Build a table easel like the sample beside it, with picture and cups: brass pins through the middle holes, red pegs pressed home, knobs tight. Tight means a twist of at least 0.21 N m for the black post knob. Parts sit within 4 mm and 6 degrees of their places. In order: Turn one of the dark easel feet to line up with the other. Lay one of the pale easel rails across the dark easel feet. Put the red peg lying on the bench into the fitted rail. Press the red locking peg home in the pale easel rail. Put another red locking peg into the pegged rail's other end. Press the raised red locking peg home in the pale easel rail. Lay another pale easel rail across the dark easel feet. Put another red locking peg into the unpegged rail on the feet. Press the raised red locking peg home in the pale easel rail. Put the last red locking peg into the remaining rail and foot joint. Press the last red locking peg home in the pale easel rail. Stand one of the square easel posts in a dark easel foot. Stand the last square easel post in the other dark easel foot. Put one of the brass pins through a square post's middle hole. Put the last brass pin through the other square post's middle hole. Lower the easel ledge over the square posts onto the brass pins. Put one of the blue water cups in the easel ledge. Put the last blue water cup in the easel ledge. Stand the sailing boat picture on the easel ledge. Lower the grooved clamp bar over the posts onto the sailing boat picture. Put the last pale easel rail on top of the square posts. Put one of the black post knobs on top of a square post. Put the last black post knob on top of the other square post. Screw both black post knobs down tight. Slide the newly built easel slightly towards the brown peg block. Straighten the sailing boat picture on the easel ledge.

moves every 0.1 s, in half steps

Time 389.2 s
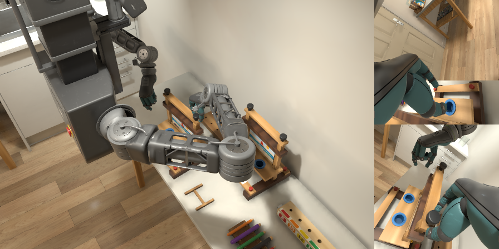C547 R499766511500600501449499586022t515521625i515572625m507544574r490541566e525700404 L448785542528596496529496596021t515478624i515428625m507456574r490460566e373713613

R502502501500490500500 L480590442511478497500
R502504501500490500500 L482590443511476497500e539538497
R502504501500490500500 L483588442512476495500
R499502502500492500500 L483588442512478495500
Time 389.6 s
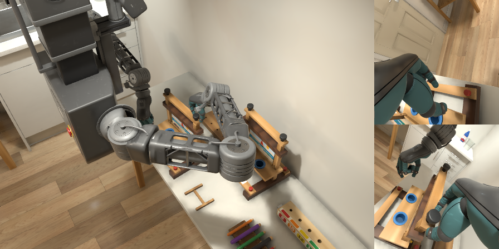C547 R499767511500600501443499582022t515521625i515572625m507544574r490541566e526702405 L444804531530595509512487598021t515478624i515428625m507456574r490460566e380722612

R500502500500492500500 L482590443512478495500
R500504500500492500500 L480592447508476491500
R500504500500492500500 L475590451504476486500
R500506500 L470580464497480477500
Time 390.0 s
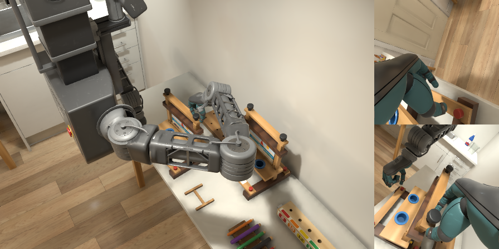C547 R499767511500600500438500579022t515521625i515572625m507544574r490541566e526702406 L439823519533593519495482598021t515478624i515428625m507456574r490460566e383740606

R500506500 L467568476493484468500
R498508499 L465552493491488464500
R498510496 L467540501488492465500
R499512497 L479532513487494467500
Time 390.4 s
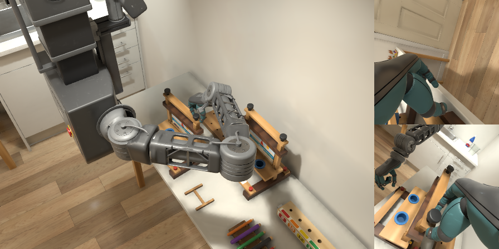C547 R499768511500600501438499578022t515521625i515572625m507544574r490541566e526703406 L433834516551584516483492598021t515478624i515428625m507456574r490460566e364748599

R499514497 L487530518489496471500
Ri500501500 L497520517495498481500
L506508513
L511500509
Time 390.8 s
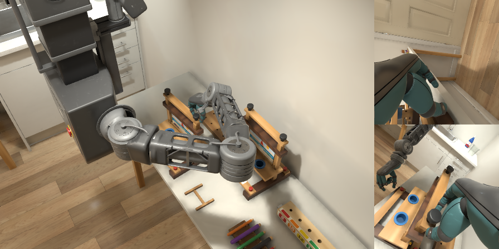C547 R499768511499600502438498578022t515521625i515572625m507544574r490541566e526703406 L433838519562577513480499598021t515478624i515428625m507456574r490460566e353750595

Ri500502501
L500500500
hold
hold
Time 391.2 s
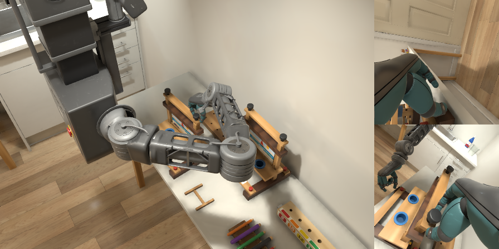C547 R499768511500600502438498578022t515521625i515572625m507544574r490541566e526703406 L433838519562577513480499598021t515478624i515428625m507456574r490460566e353749595

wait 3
L500500500
Ri500503502 L502500501
L505500503498502499500
L507498504
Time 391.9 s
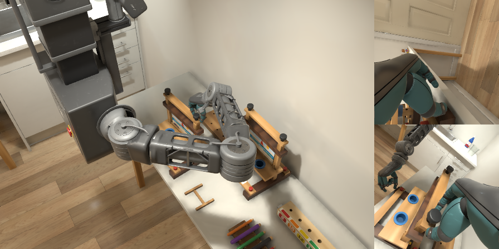C547 R499768511500600502438498578022t515521625i515572626m507544574r490541566e526703406 L434838520563577513481500598021t515478624i515428625m507456574r490460566e354749595

L506500506
Ri499503500 L506500506
Ri499504500 L506500506i499499501
R498516496 L507500504t498502501
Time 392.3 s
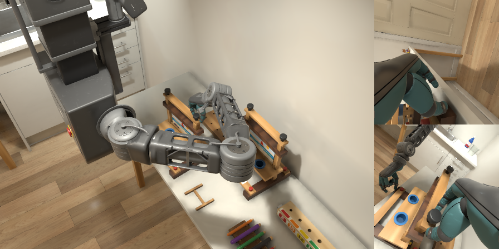C547 R499768511499600502438498578022t515521625i515571626m507544574r490541566e526703406 L435838520563577512481500598019t517477624i515428625m507456574r490460566e355749596

Lt497503501
Lt496504501i500501500
hold
Lt495505500
Ri501505500 L504500505
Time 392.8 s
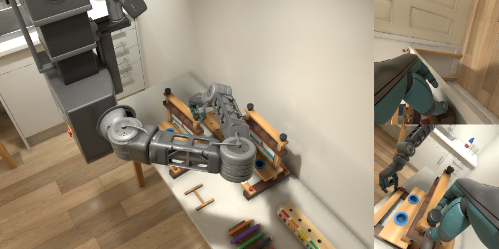C547 R499768511499600502438498578022t515521625i514572625m507544574r490541566e526703406 L435838520562577512481500598020t517477624i515428626m507456574r490460566e355749596

hold
Lt494505500
Ri500504501 Lt494505500
hold
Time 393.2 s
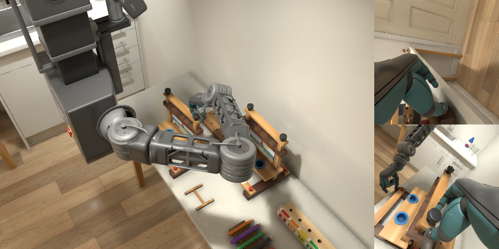C547 R499768511499600502438498579023t515521625i515573625m507544574r490541566e526703406 L436838520562577512481500598021t516478624i515428626m507456574r490460566e355749596

Lt493505500
hold
hold
Ri500504502
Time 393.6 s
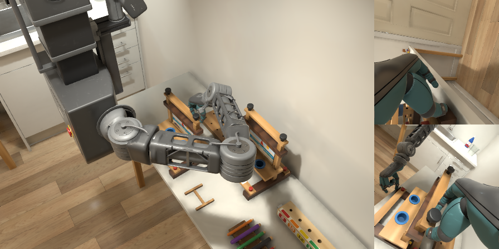C547 R499768511499600502438498579023t515521625i515572625m507544574r490541566e526703406 L436838520562577512481500598023t515480624i515428626m507456574r490460566e355749596

hold
Lt494503500
R498516496
R498520496
R498522496i499504501
R496526495 Lt494502500
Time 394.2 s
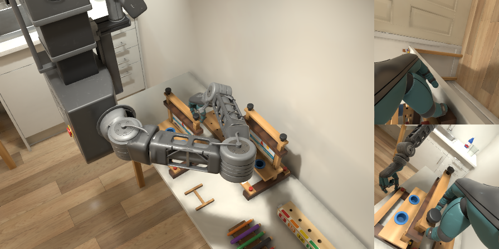C547 R499768511499600503438498578022t515521625i515572626m507544574r490541566e526703406 L436838521562577512481500598023t515480624i515428626m507456574r490460566e355749596

R497528494i500505500
L505500503t495502500
R497528494 L507500504
L509500505
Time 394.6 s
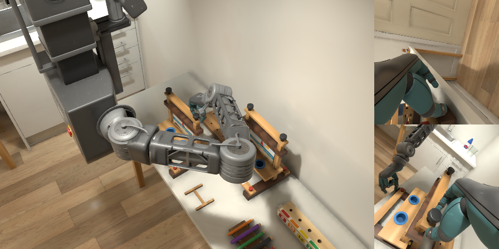C547 R499768511499600503438497579022t515521625i515572625m507544574r490541566e526704405 L436838521562577512481500598023t514480625i515428626m507456574r490460566e355749596

L510500506t495501500
hold
Ri500506502 L509500505t495502500
L509500505
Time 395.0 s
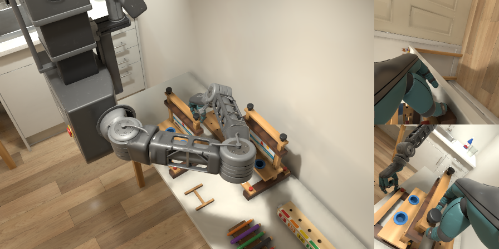C547 R499768511499600504438497579022t515521625i515572624m507544574r490541566e526704405 L436838521562577512480500598021t515478625i515428626m507456574r490460566e356749596

L509500505
hold
Ri501506502
hold
Ri501507502
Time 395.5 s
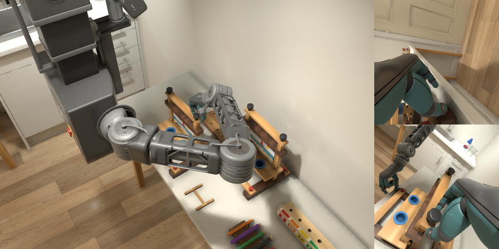C547 R499768512499600504438497579022t515521625i515572625m507544574r490541566e526704405 L437838521562577512480500598022t515479625i515428626m507456574r490460566e356749596

hold
hold
hold
hold
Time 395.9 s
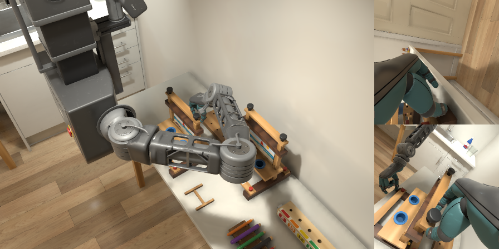C547 R500768512499600504438497579022t515521625i515572626m507544574r490541566e526704405 L437838522562577512480500598023t515480625i515428626m507456574r490460566e356749596

hold
Lt495501499
Ri501508501
hold
Lt496500500
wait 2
R493528492 Lt497500500
R493530492i500507502 L502500501
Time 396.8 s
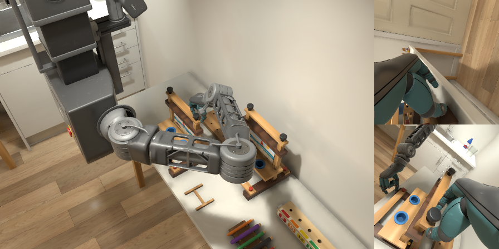C547 R500768511499600504438497579023t515521625i515573625m507544574r490541566e526704405 L437838522563577512481500598022t514479624i515428626m507456574r490460566e356749596

R493532492492498498500 L504500500
R492536491490498497500
R493540489 L505500499
R491544488488498497500e504500516 L504500500t497501500
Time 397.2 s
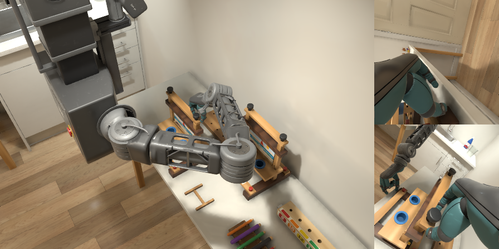C547 R500768511499600504438497578023t515521625i515572626m507544574r490541566e526704405 L438838522562577512480500598022t515479624i515428626m507456574r490460566e357749596

R492546486i501507501e505498519 L505500499
R490550485e504502516 L504500500
R490552485489500496500e504504514 L504500500
R491552483486500496500e504510516 L504502500500502500500
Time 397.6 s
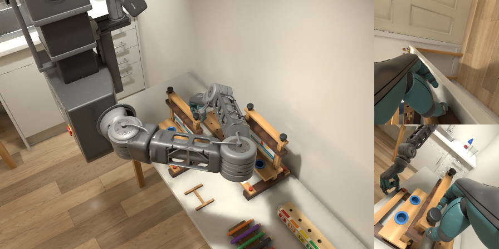C547 R499768512499600504438497579023t515521625i515572625m507544574r490541566e526702405 L439838522562577512480500598021t516478624i515428626m507456574r490460566e357749596

R491552483486498496500
hold
Lt495502500
Ri502506503 L502500501
Lt494502500
hold
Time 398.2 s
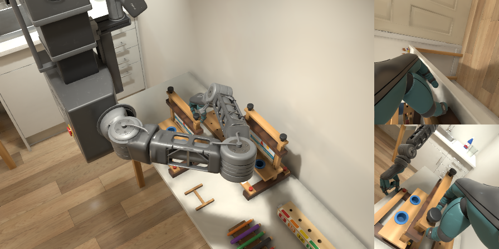C547 R500768512499600503438497579022t515521625i515572625m507544574r490541566e526703405 L439838522562577512481500598021t516478624i515428626m507456574r490460566e358749597

R489554482
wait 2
R490548485 L503500499t493502500
R491544488i503507503 L504500500
L506500501t493502500
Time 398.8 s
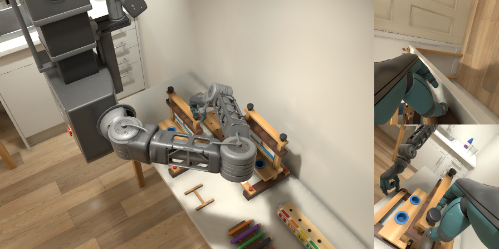C547 R500768512499600503438497579022t515521625i515572626m507544574r490541566e526703406 L439838522562577512481500598022t516479624i515428626m507456574r490460566e358749597

R491544488 L508500502
Ri502508501 L509500501
L511500502
Lt492502500
